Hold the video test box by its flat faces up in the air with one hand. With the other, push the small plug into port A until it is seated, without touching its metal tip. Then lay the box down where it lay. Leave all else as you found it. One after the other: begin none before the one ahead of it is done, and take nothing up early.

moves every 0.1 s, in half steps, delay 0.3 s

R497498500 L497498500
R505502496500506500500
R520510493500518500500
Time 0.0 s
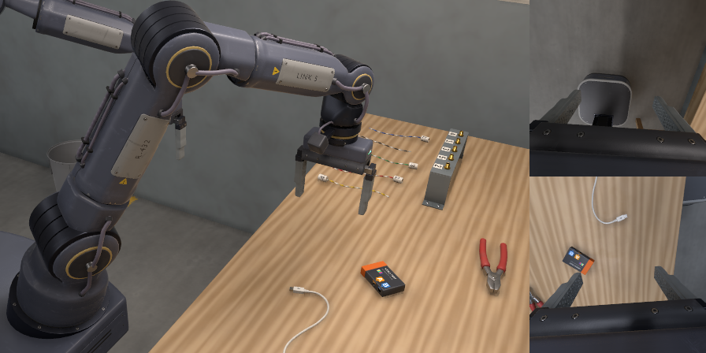C529 R538633465500600500410500543110e475552423 L450641522500600500590500457110e379556500

R539520489500534500500
R556530485500546500500
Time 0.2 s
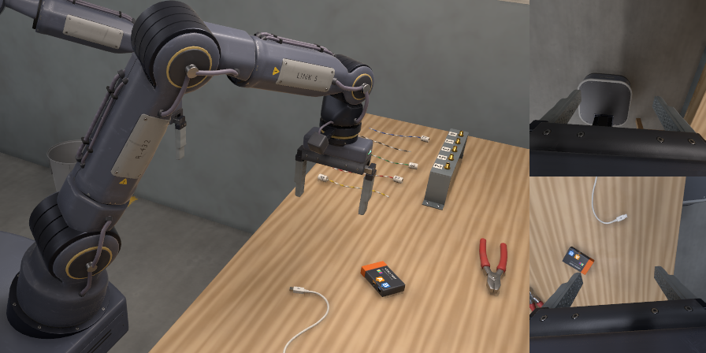C529 R538633465500600500410500544110e475552423 L450640522500600500590500457110e379556500

R567536483500554500500
R568536481499558498500
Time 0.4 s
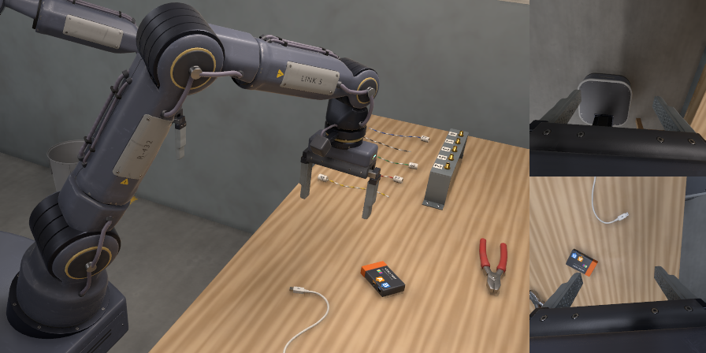C529 R541635464500600500415500552110e477553424 L450640522500600500590500457110e379556500

R566540481500554497500
R561548482500544497500
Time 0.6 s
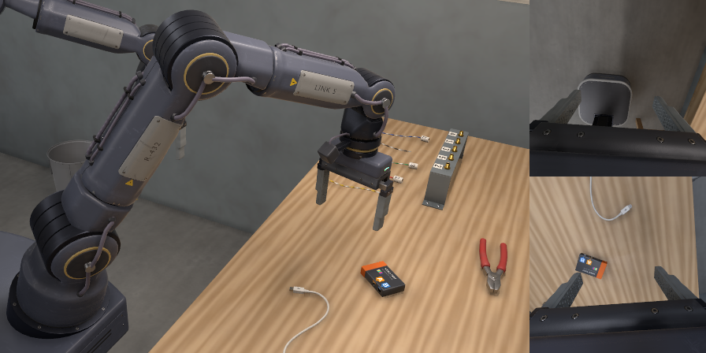C529 R548639463499600500426499567110e481556427 L450640522500600500590500457110e379556500

R548548487500530497500
R528542491500514500500
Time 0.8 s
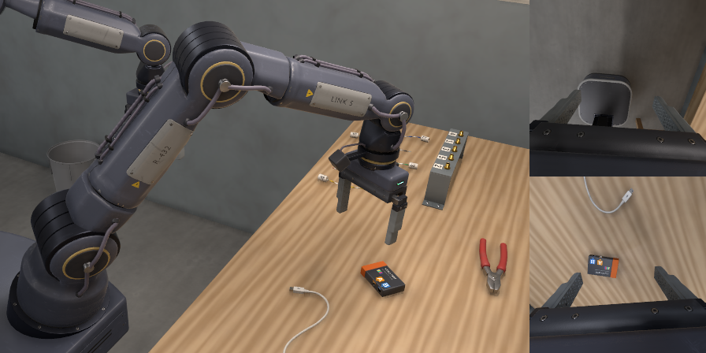C529 R556643461499600500443500582110e486560431 L450640522500600500590500457110e379556500

R512526496500504500500
hold
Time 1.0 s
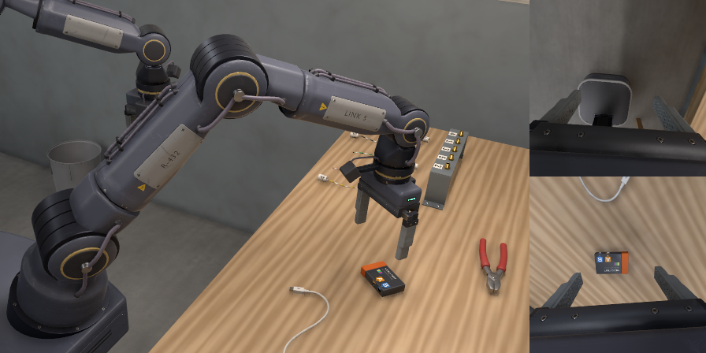C529 R563649459500600500456500590110e492564433 L450640522500600500590500457110e379556500

hold
hold
